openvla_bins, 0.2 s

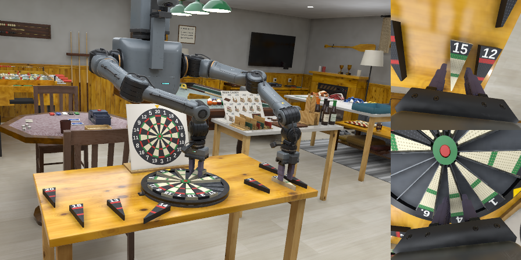R 2 190 1575, -4 96 29, -90 -16 40, 31. L 409 216 1614, -6 97 22, 89 -5 46, 44. Base. Camera 586, 7 -97 -23

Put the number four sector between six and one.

127 129 126 128 128 128 72 128 134 129 128 128 128 118 128 128 128
